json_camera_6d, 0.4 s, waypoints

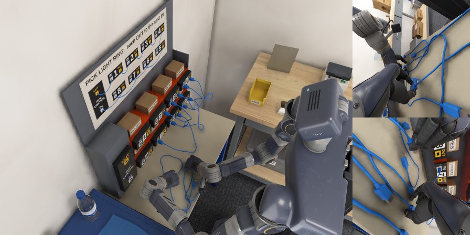R 98 260 1451, 20 13 97, -93 -29 23, 14, tips 15 27 124, 15 68 125, 7 44 73, -10 40 65, -22 40 57. L -35 316 1359, -17 12 98, -96 21 -19, 2, tips 12 -35 124, 16 -58 126, 7 -45 63, -10 -42 56, -22 -42 51. Base. Camera 1280, 1 -65 -76
{"right": {"position": [0.098, 0.260, 1.451], "rotation": [-0.307, 0.949, -0.065, -0.931, -0.286, 0.229], "gripper": 0.014, "thumb": [0.015, 0.027, 0.124], "index": [0.015, 0.068, 0.125], "middle": [0.007, 0.044, 0.073], "ring": [-0.010, 0.040, 0.065], "little": [-0.022, 0.040, 0.057]}, "left": {"position": [-0.035, 0.316, 1.359], "rotation": [0.228, 0.970, -0.084, -0.959, 0.208, -0.193], "gripper": 0.002, "thumb": [0.012, -0.035, 0.124], "index": [0.016, -0.058, 0.126], "middle": [0.007, -0.045, 0.063], "ring": [-0.010, -0.042, 0.056], "little": [-0.022, -0.042, 0.051]}, "base": [0.000, 0.000, 0.000]}

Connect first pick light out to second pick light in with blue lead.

{"right": {"position": [0.097, 0.257, 1.447], "rotation": [-0.307, 0.949, -0.065, -0.931, -0.286, 0.229], "gripper": 0.012, "thumb": [0.015, 0.029, 0.124], "index": [0.015, 0.066, 0.126], "middle": [0.006, 0.043, 0.074], "ring": [-0.010, 0.040, 0.066], "little": [-0.021, 0.039, 0.059]}, "left": {"position": [-0.035, 0.316, 1.359], "rotation": [0.228, 0.970, -0.084, -0.959, 0.208, -0.193], "gripper": 0.000, "thumb": [0.020, -0.068, 0.107], "index": [0.023, -0.025, 0.107], "middle": [0.007, -0.045, 0.063], "ring": [-0.010, -0.042, 0.056], "little": [-0.022, -0.042, 0.051]}, "base": [0.000, 0.000, 0.000]}
